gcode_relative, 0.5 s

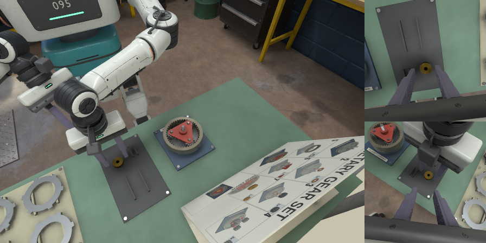R 448 -56 119, 43 27 -86, 54 -84 0, 40. L 530 -14 49, 0 0 -100, 10 -99 0, 49. Camera 863 72 591, -55 23 -81, 41 91 -2

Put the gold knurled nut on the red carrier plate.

T2 G91 G1 X-0.6 Y-0.6 Z-31.8 A0.0 B0.0 C0.0 S49.1
